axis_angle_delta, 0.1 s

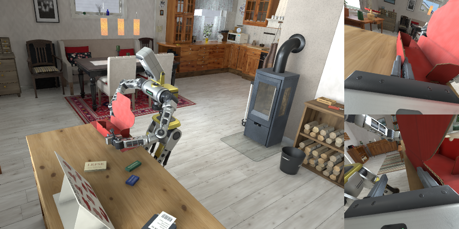R 300 -146 885, 0 99 -14, 100 0 0, 80. L 495 89 885, -2 -99 -14, -100 2 0, 6. Base. Camera 1054 1671 1795, -53 -75 -40, -83 55 6

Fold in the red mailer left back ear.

right position: 2.4 1.9 0.1; rotation: -0.05 -0.60 0.80 0.1; gripper: 4.0
left position: -0.1 -0.1 -0.1; rotation: 0.23 0.34 -0.91 0.3; gripper: 0.0
base: 0.0 0.0 0.0
